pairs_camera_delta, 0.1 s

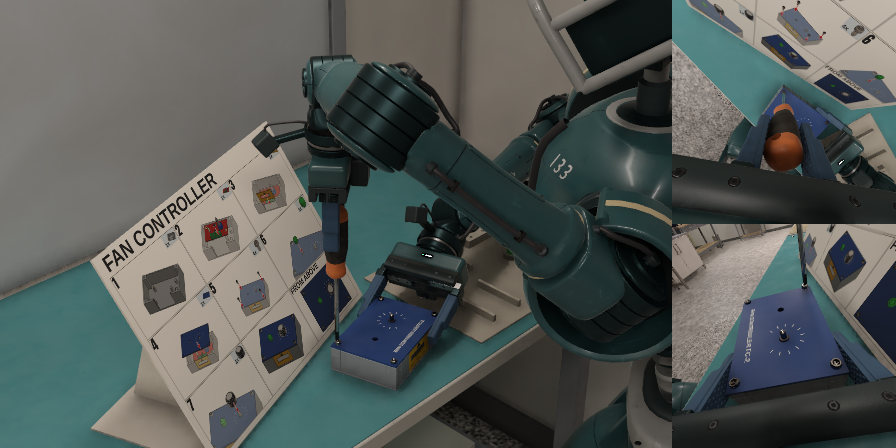R 89 140 1579, -45 75 -49, -87 -23 44, 100. L -3 13 1436, 1 88 48, 13 -48 87, 33. Base. Camera 1783, -2 -87 -49

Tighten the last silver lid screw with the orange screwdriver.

R: position x=+0 y=+0 z=+0 grip=-10 | L: position x=+0 y=+0 z=-1 rotation rx=-0.9 ry=-25.4 rz=-14.0 grip=-33 | base forward=+0 left=+0 turn_left=+0.0
